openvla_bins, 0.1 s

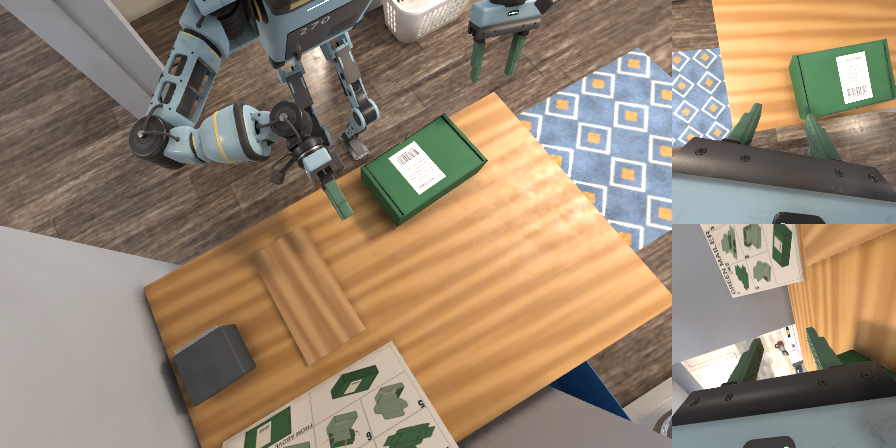R 18 -23 603, 51 86 -1, -4 3 100, 60. L 319 -312 620, 14 67 73, -98 17 3, 60. Base. Camera 1581, -8 -26 -96

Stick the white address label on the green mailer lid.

done
